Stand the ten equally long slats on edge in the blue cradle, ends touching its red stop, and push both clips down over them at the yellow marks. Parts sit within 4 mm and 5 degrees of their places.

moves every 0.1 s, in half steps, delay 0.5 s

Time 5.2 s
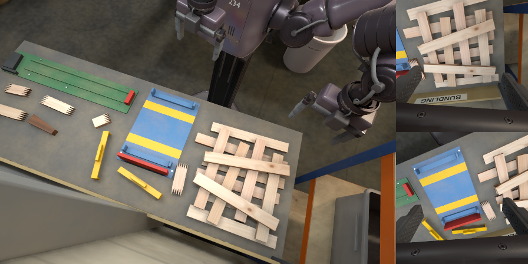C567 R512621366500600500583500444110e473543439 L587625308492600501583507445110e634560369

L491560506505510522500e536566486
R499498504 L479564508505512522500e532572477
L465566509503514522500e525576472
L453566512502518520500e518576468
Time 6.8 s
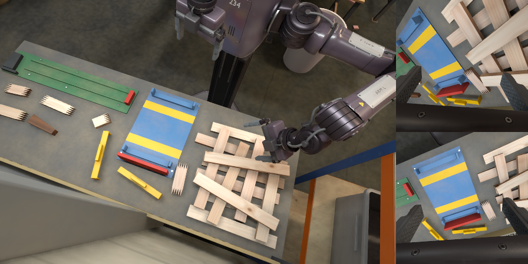C567 R512621366500600500583500444110e473543439 L559673316455585526537545418110e650612346

L484520510481528486500e449472462
L493518504481524486500e459468470
L500514498481522486500e460462476
L507510492481520486500e465464481
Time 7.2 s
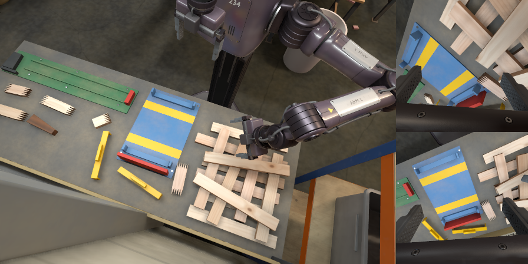C567 R512621366500600500583500444110e472543439 L548680321465589529518536409110e641615335

L510506488481516486500e466464485
L513504485483514485500e471466488
L513502485485512487500e474468491
L513500485487510488500e480472494
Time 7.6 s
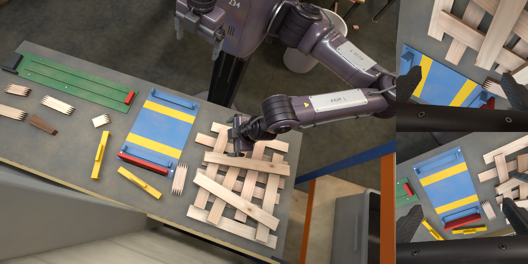C567 R511621366500600500583500444110e472543439 L545685323478595522503523403110e631609326

L512498487488508492500e483476497
L510498490491506494500e485480499
L507498494493504495500e487486499
L504498499
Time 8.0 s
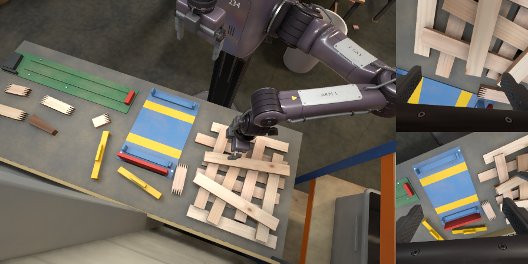C567 R512621367500600500583500444110e473543439 L547687319493599509490508401110e624601323

L500498502500500498500
hold
hold
hold
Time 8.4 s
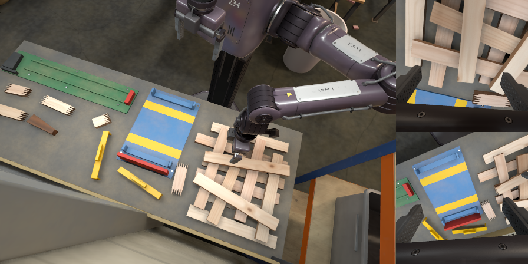C567 R512621366500600500583500444110e473543439 L550687316498600502485501401110e620595322

hold
hold
L501496506
hold
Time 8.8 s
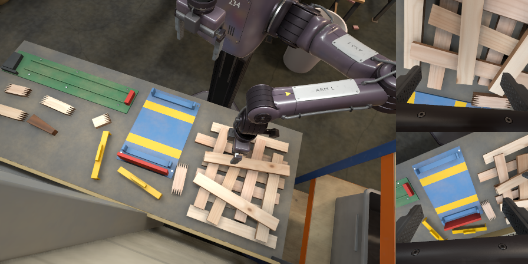C567 R512621366500600500583500444110e473543439 L550687315500600500484500401110e619594322

L499498504
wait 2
R497506505500506500460 L498498502498500500460
R495512505502516500460 L498498502498500500460
R493524506503530497460 L498498502500500500460
R489538506503542495460 L498498500500500500460
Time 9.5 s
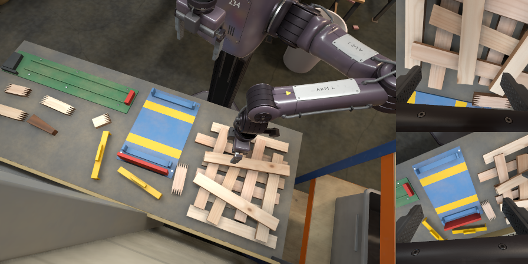C567 R512621367500600500583500444110e473543439 L550687316500600501485501401110e620594322

R485552507503556493460 L498498498500500500467
R481560508505568493463 L498498498
R479564508504576491500 L498498498
R481566506502578491500 L498498498
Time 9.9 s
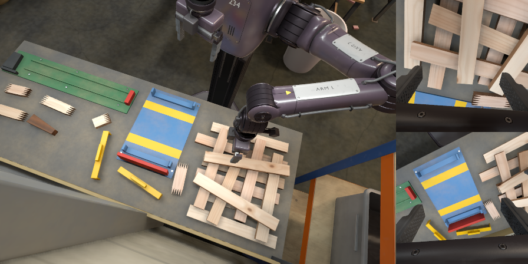C567 R511623367500600501577501436099e472544438 L550687316500600500485500401100e619594322

R483566506500578492500e443544483 L498498498
R483566506500578490500e447544491 L498498498
R481566506498578490500 L498498498
R478566505496578491500
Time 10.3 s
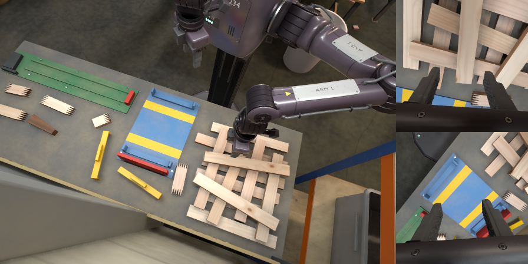C567 R508635367506600503541500409047e461549432 L550687315500600500485500401060e619594322

R478566503496578491500 L498498498
R478566503494578491500 L498498498
R478568503492578493500e474536495 L498502498
R478566503493578495500 L498504498
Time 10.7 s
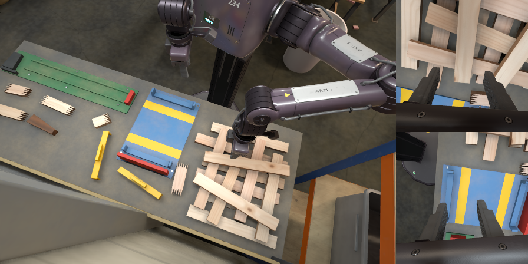C567 R504650368514599498482500402040e448559428 L549686314500600500485500401060e619594322

R476566501491578496500 L498510498
R474566501489576496500 L498518498
R474562503489574498500e500528461 L498528498
R476558503492568500500e510522451 L498536498
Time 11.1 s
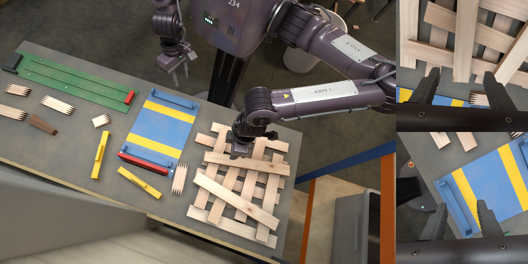C567 R499663368516598487435500424040e437570428 L549686313500600500485500401060e618594322

R482546504492556500500e512522452 L500538498
R486534503494542501500e512518461 L502536500498500500500
R491520504496526501500 L500528502e490522492
R495510503498514500500 L498520502e494522493
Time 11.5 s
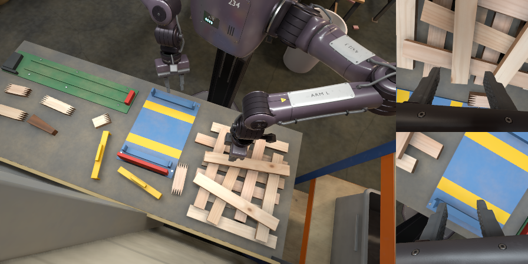C567 R493680368506596472402500480040e434578424 L548690312500600500485500401060e617595321

R497504505 L499512504
L498506502
hold
hold
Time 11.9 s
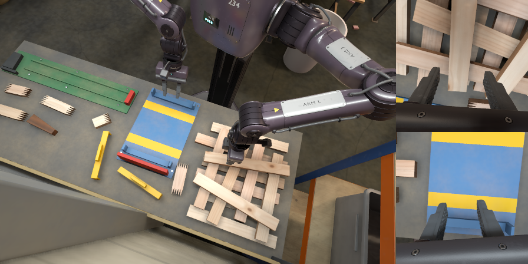C567 R490689368495594467401500516040e437582414 L548698311500600500484500401060e615597319

hold
hold
hold
R499498504
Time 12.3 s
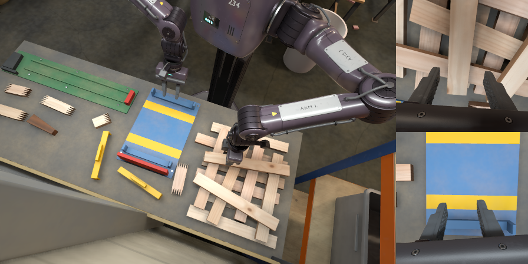C567 R489691368492594467403500522040e437583412 L548701311500600500485499401060e614600318

hold
R501498504
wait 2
L509502502
L519510502
L533520501e528524508
L547530498e542540514
L555542499e545542517
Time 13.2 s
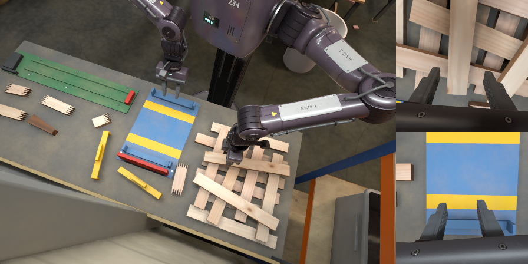C567 R489691368492594467403500522040e437583412 L548701311500600500484499401060e614600318

L553550497e536538517
L538552498e521534510
L523550501e507526503
L509542502e492516493
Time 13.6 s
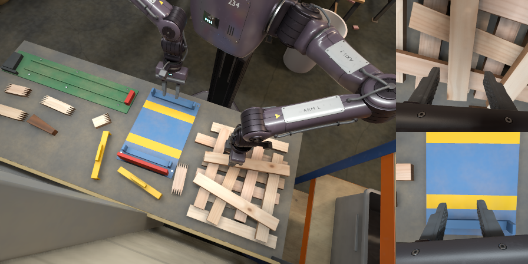C567 R489691368492594467402500522040e437583412 L552704311500600499484499401060e618603320

L503534503e488510490
L500522502500500500500e490506492
L500512502e495506495
hold
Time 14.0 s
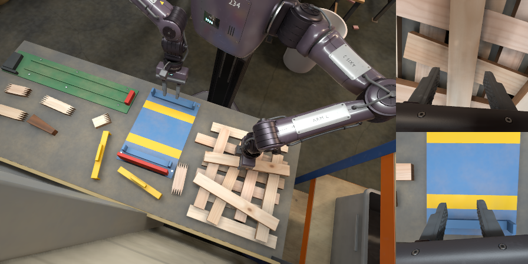C567 R489691368492594467402500522040e437583412 L563715310500600500484500401060e627612324

L498500502
L498498502
hold
hold
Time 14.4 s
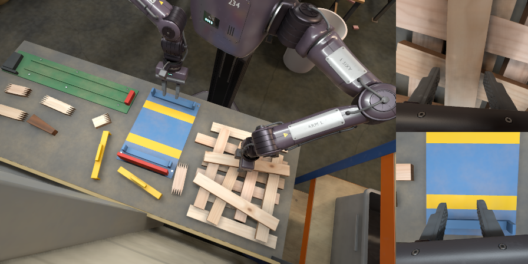C567 R489691368492594467403500522040e437583412 L564723310500600500484500401060e626614323

hold
R498498502500500500497 L500498502500500500460
L500498502500500500460
L500498502500500500460
R501500504
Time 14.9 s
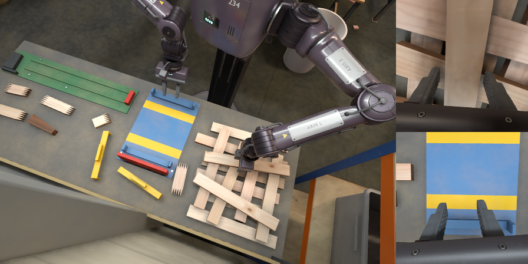C567 R489691368492594467402500522040e437583412 L564723310500600500484500401060e626615323

L498498502500500500460
L499498504500500500490
R500500500500500498500 L499496504500500500490
R503500495499498496500 L500490502500500500490
R505502487502494491500 L498476502
R511504475503490487500 L497464505498502498500
R516504468504486481500 L490456508494508499500
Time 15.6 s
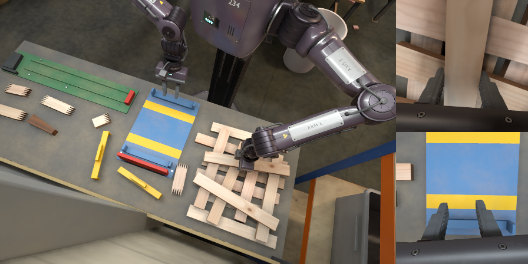C567 R489691368492594467402500522037e437583412 L564723310500600500484500401045e626615323

R516504462505484476500 L476450511490516502500
R516504458507482474500 L461448519484526503500
R517506455507482474500 L446452526479538507500
R517504455507484476500 L437462530475546509500
